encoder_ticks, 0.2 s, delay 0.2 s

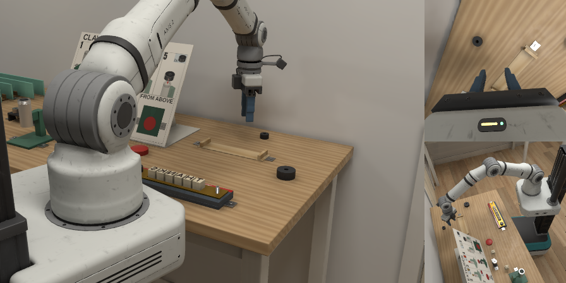R joints -20 56 66 0 58 56, 703 237 88, -1 0 -100, -58 -81 1, 42. Torso joints 515. Base. Camera -341 -649 513, 67 66 -35, 70 -71 2
1818,2686,2801,2048,2709,2683,42,515,0,0,2048

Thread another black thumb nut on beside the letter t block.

1843,2876,2486,2048,2829,2514,42,515,0,0,2048
